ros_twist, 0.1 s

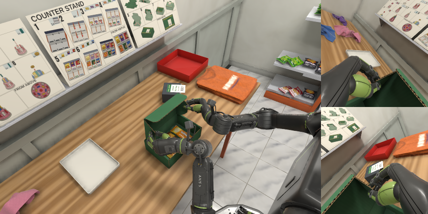R 572 -109 181, 89 29 -35, 31 -95 1, 0, tips 16 39 124, 23 53 125, 5 51 124, -10 42 56, -22 42 51. L 570 122 181, 90 -27 -33, -29 -96 0, 0, tips 16 -40 124, 23 -53 125, 7 -53 124, -10 -42 56, -22 -42 51. Base. Camera 182 427 816, 53 -49 -70, -72 -69 -6

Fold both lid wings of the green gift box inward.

right_twist: {linear: {x: -0.075, y: 0.011, z: -0.063}, angular: {x: 0.00, y: 0.00, z: 0.00}}
right_gripper: {position: 0.000}
right_thumb: {thumb_x: 0.000, thumb_y: 0.000, thumb_z: 0.000}
right_index: {index_x: 0.000, index_y: 0.000, index_z: 0.000}
right_middle: {middle_x: 0.000, middle_y: 0.000, middle_z: 0.000}
right_ring: {ring_x: 0.000, ring_y: 0.000, ring_z: 0.000}
right_little: {little_x: 0.000, little_y: 0.000, little_z: 0.000}
left_twist: {linear: {x: -0.066, y: -0.004, z: -0.064}, angular: {x: 0.00, y: 0.00, z: 0.00}}
left_gripper: {position: 0.001}
left_thumb: {thumb_x: 0.000, thumb_y: 0.000, thumb_z: 0.000}
left_index: {index_x: 0.000, index_y: 0.000, index_z: 0.000}
left_middle: {middle_x: 0.000, middle_y: 0.000, middle_z: 0.000}
left_ring: {ring_x: 0.000, ring_y: 0.000, ring_z: 0.000}
left_little: {little_x: 0.000, little_y: 0.000, little_z: 0.000}
cmd_vel: {linear: {x: 0.000, y: 0.000}, angular: {z: 0.00}}
